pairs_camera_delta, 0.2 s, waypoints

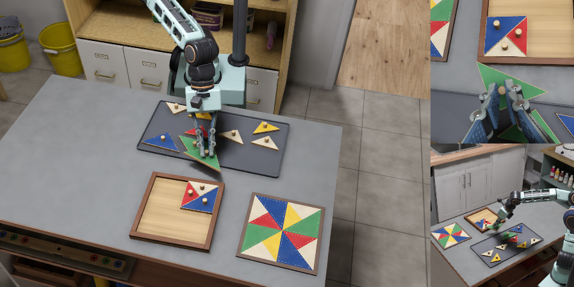R -25 15 1298, 5 92 39, -100 7 -5, 11. Camera 1074, -1 -66 -75

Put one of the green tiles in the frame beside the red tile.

position x=-34 y=+24 z=-21 rotation rx=-0.4 ry=+5.9 rz=+7.5 grip=-11
